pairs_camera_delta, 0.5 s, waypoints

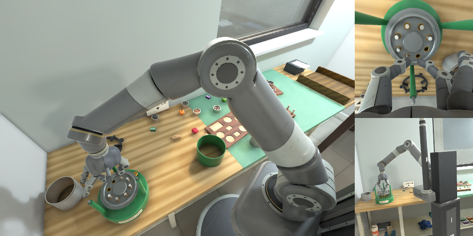R -258 231 650, -2 70 71, -89 32 -34, 15, tips 0 -20 175, 30 111 168, 0 18 178, -30 110 168. Camera 767, -4 -69 -72

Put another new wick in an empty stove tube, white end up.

position x=-2 y=+8 z=+8 rotation rx=+0.0 ry=-0.1 rz=+0.1 grip=+2 thumb thumb_x=+0 thumb_y=-1 thumb_z=+0 index index_x=+0 index_y=+13 index_z=-10 middle middle_x=+0 middle_y=+0 middle_z=+0 ring ring_x=+0 ring_y=+13 ring_z=-10
